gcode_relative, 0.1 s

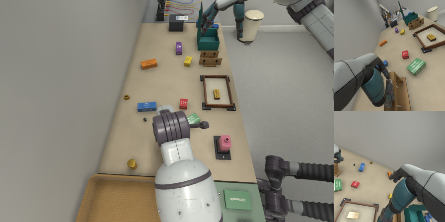R 664 -310 329, 0 0 -100, 100 0 0, 119, tips 21 -14 152, 34 130 154, 9 130 155. L 770 67 111, 0 0 -100, -58 82 0, 10, tips 24 -36 133, 26 -80 135, 8 -55 93. Base. Camera 655 352 696, 21 -52 -83, -94 -33 -4

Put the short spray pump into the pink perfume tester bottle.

T2 G91 G1 X0.0 Y-0.1 Z-1.7 A0.0 B0.0 C0.0 S10.2
